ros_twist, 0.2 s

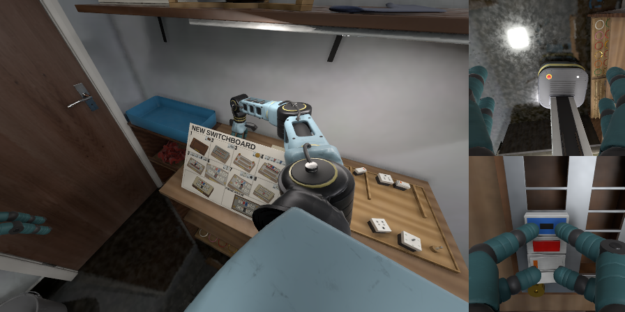R 452 -606 73, -1 -1 -100, -16 99 -1, 14, tips 18 -15 130, 19 16 130, -19 14 109, -19 -13 109. L 522 143 270, 0 0 -100, 0 -100 0, 112, tips 19 66 131, 19 -66 131, -19 -66 131, -19 66 131. Base. Head -54 46. Camera 99 -65 624, 41 -57 -72, -81 -58 0

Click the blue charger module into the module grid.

right_twist: {linear: {x: -0.001, y: 0.005, z: 0.001}, angular: {x: -0.04, y: -0.02, z: 0.00}}
right_gripper: {position: 0.016}
right_thumb: {thumb_x: 0.000, thumb_y: -0.005, thumb_z: 0.001}
right_index: {index_x: 0.000, index_y: -0.002, index_z: -0.008}
right_middle: {middle_x: 0.000, middle_y: 0.000, middle_z: 0.000}
right_ring: {ring_x: 0.000, ring_y: 0.000, ring_z: 0.000}
left_twist: {linear: {x: 0.000, y: 0.000, z: 0.000}, angular: {x: 0.00, y: 0.00, z: 0.00}}
left_gripper: {position: 0.112}
left_thumb: {thumb_x: 0.000, thumb_y: 0.000, thumb_z: 0.000}
left_index: {index_x: 0.000, index_y: 0.000, index_z: 0.000}
left_middle: {middle_x: 0.000, middle_y: 0.000, middle_z: 0.000}
left_ring: {ring_x: 0.000, ring_y: 0.000, ring_z: 0.000}
cmd_vel: {linear: {x: 0.000, y: 0.000}, angular: {z: 0.00}}
head: {pan: 0.00, tilt: 0.00}
